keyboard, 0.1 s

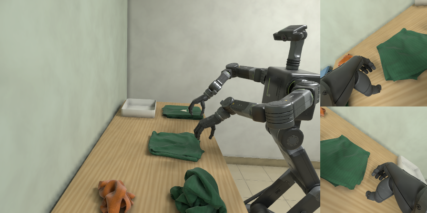R 275 516 1565, -5 99 -10, -100 -4 5, 50, tips 15 14 125, 21 79 126, 4 79 125, -13 80 122, -28 81 109. L 261 516 1186, -3 99 11, 100 4 -5, 50, tips 15 -14 124, 21 -79 125, 4 -79 125, -13 -79 121, -28 -82 109. Base. Camera 678, 1 29 96, 100 -5 0

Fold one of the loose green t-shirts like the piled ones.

R> d1 f13 s10 x2 ring 0 -2 0 little 1 -1 0 L> d1 f13 w10 j1 x2 ring 0 1 0 little 0 1 0
